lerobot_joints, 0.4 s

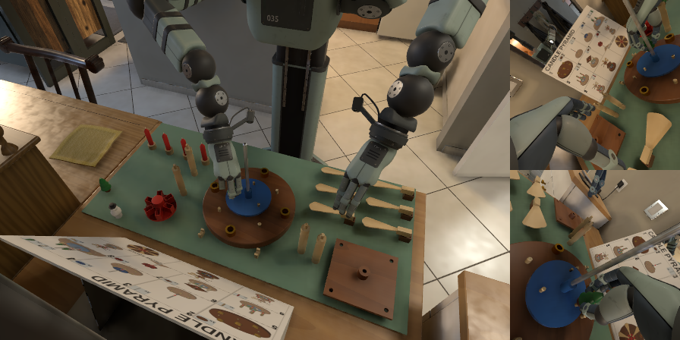R joints 99 14 66 83 36 14 -60, 589 27 93, 9 1 -100, 79 60 8, 13, tips 13 26 104, 20 51 105, 5 51 105, -8 36 47. L joints 140 36 12 102 10 -6 -48, 560 280 162, 0 1 -100, -94 34 0, 81, tips 13 10 103, 18 -89 104, 3 -89 105, -11 -90 102. Torso joints 728. Base. Camera 968 244 646, -61 -25 -75, -36 93 -2
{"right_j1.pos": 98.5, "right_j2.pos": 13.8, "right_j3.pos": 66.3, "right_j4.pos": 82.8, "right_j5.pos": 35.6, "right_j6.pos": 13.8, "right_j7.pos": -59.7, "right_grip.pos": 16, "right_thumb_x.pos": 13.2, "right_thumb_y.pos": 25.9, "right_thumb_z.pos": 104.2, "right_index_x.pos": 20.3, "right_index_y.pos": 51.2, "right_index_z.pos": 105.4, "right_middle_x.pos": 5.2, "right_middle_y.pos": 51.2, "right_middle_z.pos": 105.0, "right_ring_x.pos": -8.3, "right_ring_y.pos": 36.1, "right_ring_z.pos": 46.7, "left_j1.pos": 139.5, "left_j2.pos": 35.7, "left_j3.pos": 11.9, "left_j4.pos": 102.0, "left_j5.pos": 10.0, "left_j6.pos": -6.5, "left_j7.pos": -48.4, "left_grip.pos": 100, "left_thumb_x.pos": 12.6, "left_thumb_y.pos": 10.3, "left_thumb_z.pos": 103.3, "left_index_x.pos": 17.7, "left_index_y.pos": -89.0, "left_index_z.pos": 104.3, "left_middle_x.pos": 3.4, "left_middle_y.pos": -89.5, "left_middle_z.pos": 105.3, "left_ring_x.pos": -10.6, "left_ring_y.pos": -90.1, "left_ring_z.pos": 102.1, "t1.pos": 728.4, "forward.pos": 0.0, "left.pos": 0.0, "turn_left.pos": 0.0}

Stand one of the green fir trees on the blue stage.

{"right_j1.pos": 98.3, "right_j2.pos": 13.8, "right_j3.pos": 66.2, "right_j4.pos": 82.9, "right_j5.pos": 35.3, "right_j6.pos": 14.0, "right_j7.pos": -59.8, "right_grip.pos": 0, "right_thumb_x.pos": 14.7, "right_thumb_y.pos": 37.0, "right_thumb_z.pos": 101.1, "right_index_x.pos": 19.1, "right_index_y.pos": 45.6, "right_index_z.pos": 103.7, "right_middle_x.pos": 5.4, "right_middle_y.pos": 45.9, "right_middle_z.pos": 103.2, "right_ring_x.pos": -8.2, "right_ring_y.pos": 35.6, "right_ring_z.pos": 47.0, "left_j1.pos": 139.5, "left_j2.pos": 35.7, "left_j3.pos": 11.8, "left_j4.pos": 102.0, "left_j5.pos": 9.9, "left_j6.pos": -6.5, "left_j7.pos": -48.5, "left_grip.pos": 100, "left_thumb_x.pos": 12.6, "left_thumb_y.pos": 10.3, "left_thumb_z.pos": 103.3, "left_index_x.pos": 17.8, "left_index_y.pos": -89.0, "left_index_z.pos": 104.3, "left_middle_x.pos": 3.4, "left_middle_y.pos": -89.5, "left_middle_z.pos": 105.3, "left_ring_x.pos": -10.6, "left_ring_y.pos": -90.1, "left_ring_z.pos": 102.1, "t1.pos": 728.5, "forward.pos": -0.2, "left.pos": 0.2, "turn_left.pos": 0.0}
